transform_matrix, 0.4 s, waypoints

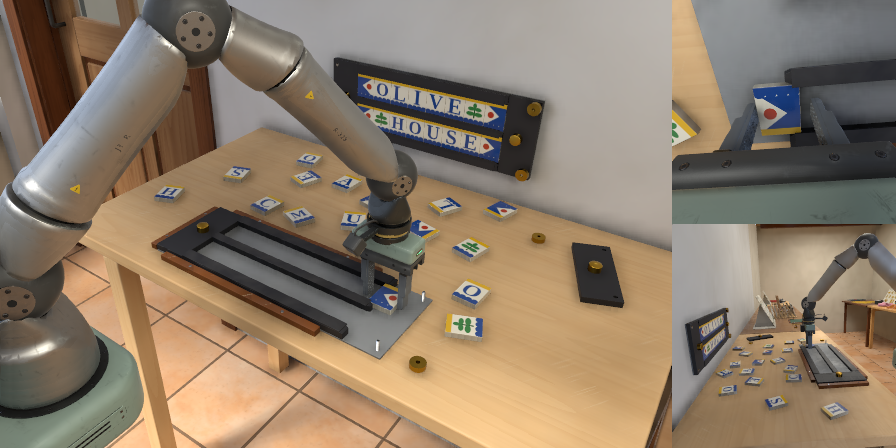R 484 -276 879, 0 0 -100, -1 100 0, 56. Base. Camera -205 -672 1512, 69 50 -53, 59 -81 0
matrix: -1.000 -0.009 0.000 0.484 -0.009 1.000 -0.003 -0.276 0.000 -0.003 -1.000 0.879; gripper: 0.056
base: 0.000 0.000 0.000

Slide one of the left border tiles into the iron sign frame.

matrix: -1.000 -0.010 0.000 0.483 -0.010 1.000 -0.002 -0.230 0.000 -0.002 -1.000 0.879
